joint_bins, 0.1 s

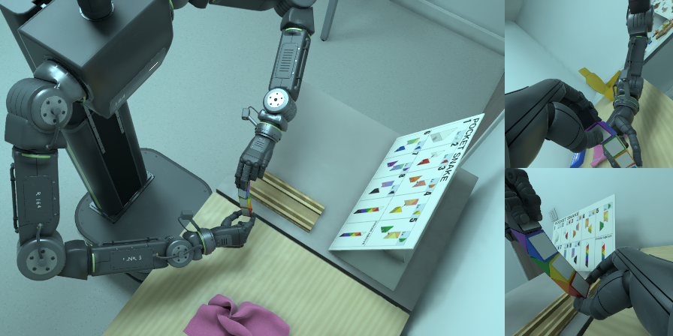R joints 26 46 -63 97 -11 13 116, 466 -44 92, -6 91 -42, 94 19 28, 10, tips 13 23 104, 13 54 105, 5 38 53, -9 36 47, -18 35 43. L joints 70 48 -96 114 138 -11 -78, 434 -17 194, 17 -57 -80, -6 81 -59, 18, tips 11 -23 104, 19 -53 106, 3 -53 106, -8 -36 47, -18 -35 43. Torso joints 776. Base. Camera 700 -488 1292, -22 41 -88, 83 55 5

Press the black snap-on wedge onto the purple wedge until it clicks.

128 128 128 128 128 128 128 0 128 128 128 128 128 128 128 128 128 128 128 128 128 128 128 130 129 127 130 128 128 129 108 128 131 128 128 124 128 128 124 128 128 129 129 128 128 129 128 128 128 128
